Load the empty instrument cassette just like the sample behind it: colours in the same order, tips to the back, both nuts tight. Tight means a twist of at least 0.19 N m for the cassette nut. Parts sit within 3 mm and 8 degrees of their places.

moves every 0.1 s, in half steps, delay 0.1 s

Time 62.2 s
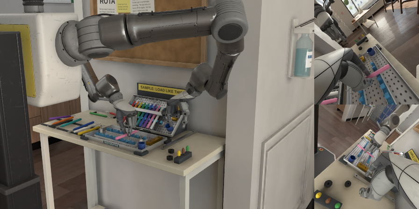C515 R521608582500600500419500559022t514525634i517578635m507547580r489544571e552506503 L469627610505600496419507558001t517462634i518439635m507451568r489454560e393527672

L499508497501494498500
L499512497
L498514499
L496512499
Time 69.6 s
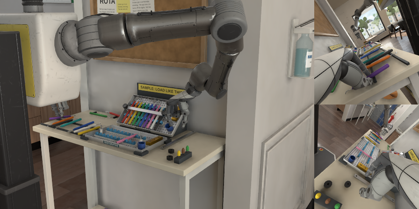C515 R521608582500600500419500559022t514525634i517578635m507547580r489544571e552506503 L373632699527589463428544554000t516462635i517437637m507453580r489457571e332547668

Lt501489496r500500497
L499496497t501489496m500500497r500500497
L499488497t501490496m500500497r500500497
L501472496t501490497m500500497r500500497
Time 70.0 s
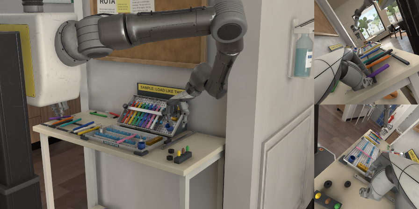C515 R521608582500600500419500559022t514525634i517578635m507547580r489544571e552506503 L373632699526589463428544554000t517461634i517438635m507453576r489457568e332547668

L505444493t501489497m500500497r500499497
L512422485t501489497m500500497r500499497
L533428465501498498500
L558446444t501489497m500500497r500499497e472432496
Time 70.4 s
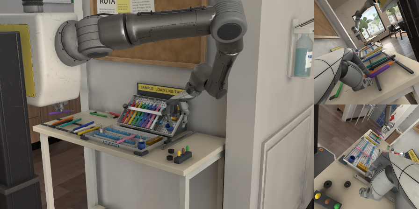C515 R521608583500600500419500559022t514525634i517578635m507547580r489544571e552506503 L374623698526589463428543554000t517461634i517439635m507453572r489456564e326537669

L580470424501498496500e482450498
L592486412503498497500t501489497m500499497r500499498e490464499
L602496402503498497500
L602496402503498497500
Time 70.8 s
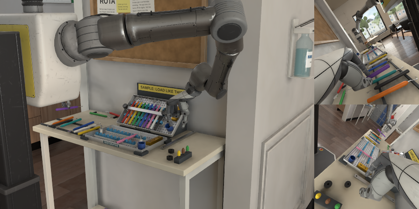C515 R521608582500600500419500559022t514525634i517578635m507547580r489544571e552506503 L389616684528590465427543553000t517461634i517439635m507452569r489455561e321525668

L600498402501496496500
L600496402502496494500
L600498402504496495500
L602498402e537520515
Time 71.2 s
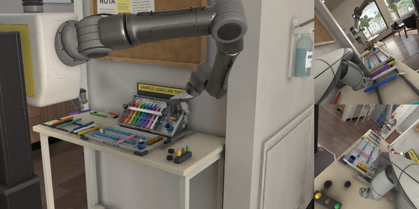C515 R521608582500600500419500559022t514525634i517578635m507547580r489544571e552506503 L410616665530590468427543553000t517461634i517439635m507452568r489454560e322525668

L602498402503498497500
L602496402504496495500
L602498402
L600498402502496494500
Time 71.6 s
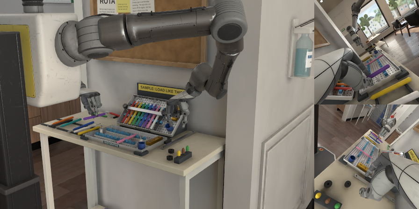C515 R521608582500600500419500559022t514525634i517578635m507547580r489544571e552506503 L434616643532590471427543553000t517461634i517439635m507452568r489454560e333532672

L603500400504498495500
L599508403503496497500
L591530411503496497500
L577548425
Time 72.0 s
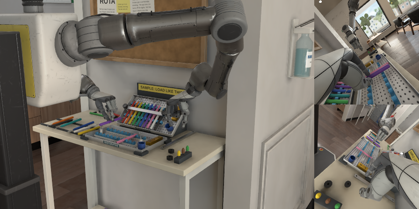C515 R521608582500600500419500559022t514525634i517578635m507547580r489544571e552506503 L452617626534590473427543552000t517461634i517439635m507452568r489454560e344542673

L552548448
L527536471501498496500
L509520486
L500506494
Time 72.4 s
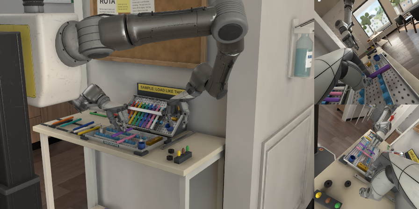C515 R522608582500600500419500559022t514525634i517578635m507547580r489544571e552506503 L464626615535590474426544552000t517461634i517439635m507452568r489454560e355556670

hold
hold
hold
Lt502488496i502509497r500499500
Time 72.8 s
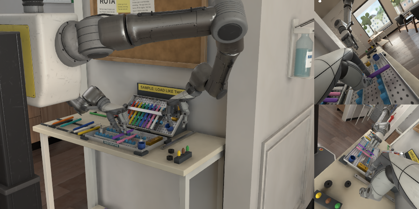C515 R521608582500600500419500559022t514525634i517578635m507547580r489544571e552506503 L464627614536590474427544552000t517461634i517439635m507452568r489454560e355558669

L497500501
L496500501
hold
hold
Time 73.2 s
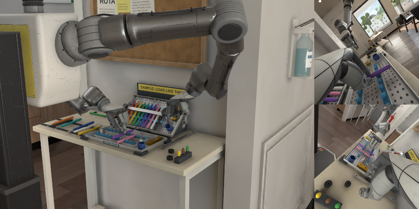C515 R521608582500600500419500559022t514525634i517578635m507547580r489544571e552506503 L464627614536590474427544552000t517461634i518438636m507452568r489454560e355558669

hold
L497500501499498502500
L499504502499496502500
L500504500499494502500
L498506499
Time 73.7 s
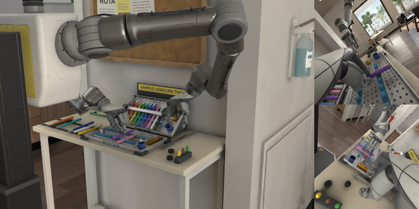C515 R521608582500600500419500559022t514525634i517578635m507547580r489544571e552506503 L464628615536590475425544550000t517461634i518438636m507452568r489454560e354558669

L498510499
L498514499
L498512499
L498508499
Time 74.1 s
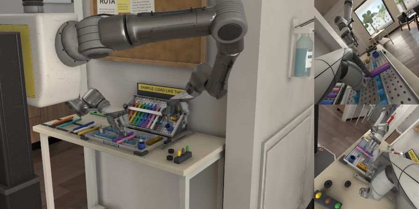C515 R521608582500600500419500559022t514525634i517578635m507547580r489544571e552506503 L464630615535590475424543549000t517461634i518438636m507452568r489454560e354561668

hold
hold
hold
Lt499504500i500501500
Lt500503499i500501500
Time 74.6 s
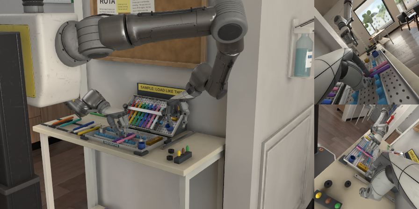C515 R521608582500600500419500559022t514525634i517578635m507547580r489544571e552506503 L464631615536590475424543549000t517461634i518438636m507452568r489454560e354562668

Li500501500
Lt499504500i500501500
Lt500502501
Lt500501501
Lt500499500
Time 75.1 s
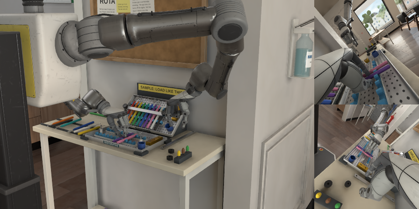C515 R521608582500600500419500559022t514525634i517578635m507547580r489544571e552506503 L464631615536590475424543549004t516465634i518437636m507452568r489454560e354561668

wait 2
L496490499
L496476499
L495454502
L487438508501500503500
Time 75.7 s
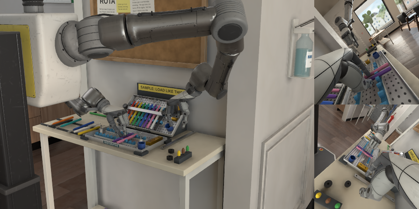C515 R521608582500600500419500559022t514525634i517578635m507547580r489544571e552506503 L464628614536590475424543549003t516465634i518438636m507452568r489454560e354560668

L467444520502502505500t500501501
L444464538505504510500
L421482555510504514500
L405492566513506517500
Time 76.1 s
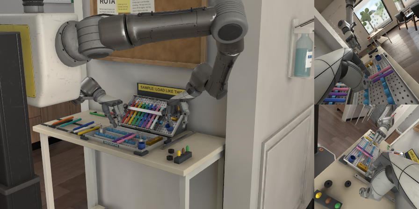C515 R521608582500600500419500559022t514525634i517578635m507547580r489544571e552506503 L454618622530593479423536552004t516466635i518438636m507452568r489454560e348541674

L396498572514506520500
L396498572514506520500
L396498572514506520500
L396502572514506520500
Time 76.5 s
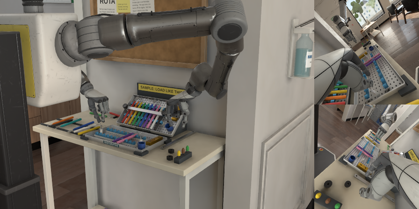C515 R521608582500600500419500559022t514525634i517578635m507547580r489544571e552506503 L435618635519597487421523557004t516466635i518438636m507452568r489454560e342525675

L408518563512506519500
L425534552511506517500
L450536535507504511500
L473530518504502508500
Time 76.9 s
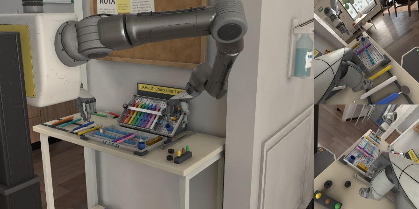C515 R521608582500600500419500559022t514525634i517578635m507547580r489544571e552506503 L418622648508600495422509561004t516466635i518438636m507452568r489454560e337512673

L487516506
L496506501
hold
hold
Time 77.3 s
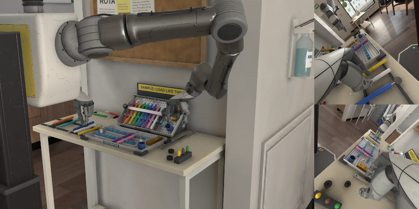C515 R521608582500600500419500559022t514525634i517578635m507547580r489544571e552506503 L415625650506600495422507562004t516466635i518438636m507452568r489454560e337513674

L499506497t501498500i499497500m500501509r500502508
L499516497t500501500i498494500
L499524497500502500500t500502500i499494500
L499526497i499496500r500501505
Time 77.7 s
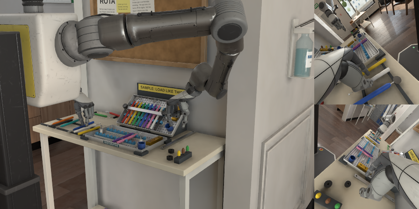C515 R521608582500600500419500559022t514525634i517578635m507547580r489544571e552506503 L415628650505600495422507562005t516465635i517434636m507453576r489456568e337515674

L499522497m499500502
L498514499m499500502
L498506499m500500502
Lm500500502
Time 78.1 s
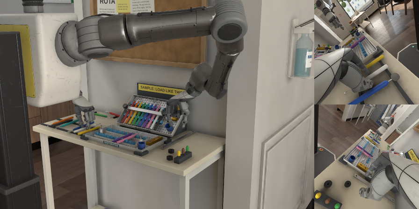C515 R521608582500600500419500559022t514525634i517578635m507547580r489544571e552506503 L415632650505600495422507562008t516467635i517432636m507453579r489457571e338519674

hold
hold
Lt501496500i501506500
Lt501494500i501507500
Li501507500
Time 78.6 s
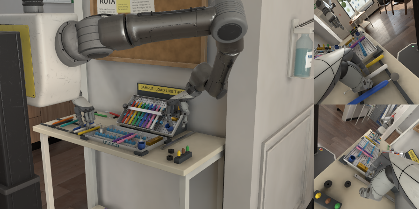C515 R521608582500600500419500559022t514525634i517578635m507547580r489544571e552506503 L415632650505600495422507562005t516465635i517435636m507453580r489457571e338519674

Lt501495500i501507500
Lt500497499i500505498
Lt501493497i501509496m500500498r500500498
Lt501488496i502512495m500500496r500500497
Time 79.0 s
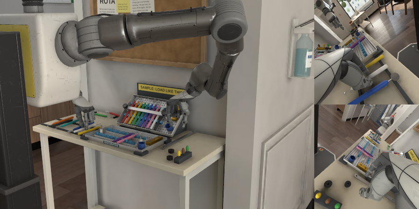C515 R521608582500600500419500559022t514525634i517578635m507547580r489544571e552506503 L415632650505600495422507562001t516463635i517439636m507453580r489457571e338519674

Lt501487496r500500497
L499492497t501487496m500500497r500500497
L499482497t501488496m500500497r500500497
L501462496t501488497m500500497r500500497
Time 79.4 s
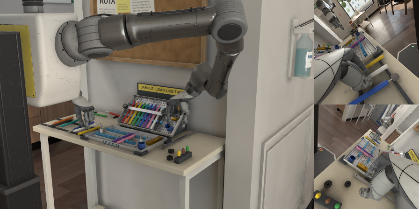C515 R521608582500600500419500559022t514525634i517578635m507547580r489544571e552506503 L415631650505600495422507562000t517462634i518439636m507453576r489456567e338519674

L505436493t501489497m500500497r500500497
L520428484t501489497m500500497r500499497
L544438466500498500500t501489496m500500497r500499497
L572462447t501489496m500500497r500499497
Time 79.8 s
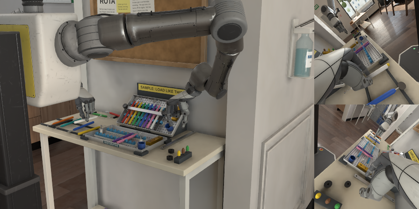C515 R521608582500600500419500559022t514525634i517578635m507547580r489544571e552506503 L418619647506600496422507562000t516462634i518439636m507452572r489456563e338509674

L592482431t501489496m500500497r500499498
L604494422
L605498418500498500500t501489497m500499498r500498499
L605498418
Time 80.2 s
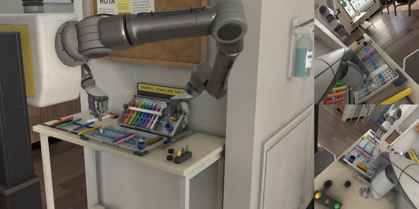C515 R521608582500600500419500559022t514525634i517578635m507547580r489544571e552506503 L440616631504600495421506561000t517462634i518439636m507452569r489454561e360510677

L605498418501498498500
L607498419t501488497
L607502419501498496500t501488497
L601518423t501489496
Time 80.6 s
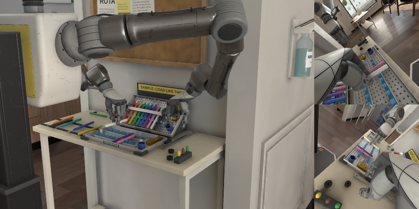C515 R521608582500600500419500559022t514525634i517578635m507547580r489544571e552506503 L460616617504600496421506561000t516462634i518439636m507451568r489453560e379514676

L588542431499498497500
L565550448499498497500
L538542469
L515526486
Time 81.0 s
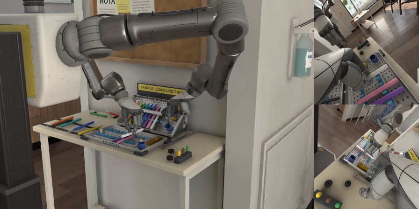C515 R522609582500600500419500559022t514525634i517578635m507547580r489544571e552506503 L476624604504600496420506560000t517462634i518439636m507451568r489453560e400524670

hold
hold
hold
hold
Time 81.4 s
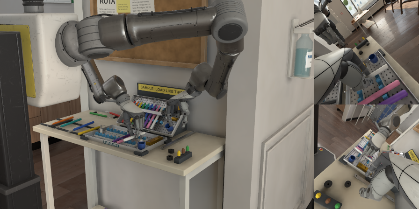C515 R521608582500600500419500559022t514525634i517578635m507547580r489544571e552506503 L477627603505600496420507560000t517462634i518439636m507451568r489453560e402529669

L498502499501496498500
L498506499503494497500
L498508499
L498508499503496499500
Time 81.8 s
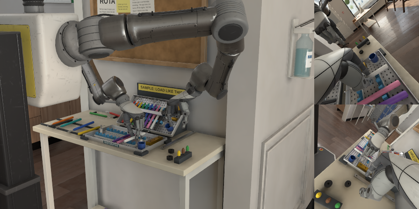C515 R521608582500600500419500559022t514525634i517578635m507547580r489544571e552506503 L478628603507600497419507558000t517462634i518439636m507451568r489453560e401531669

L498512499
L498514499
L498512499
L498508499
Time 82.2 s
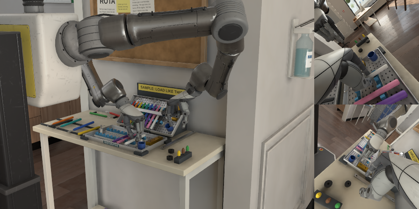C515 R521608582500600500419500559022t514525634i517578635m507547580r489544571e552506503 L478631603507600498418507557000t517462634i518439636m507451568r489453560e400535669

hold
L496500501
hold
hold
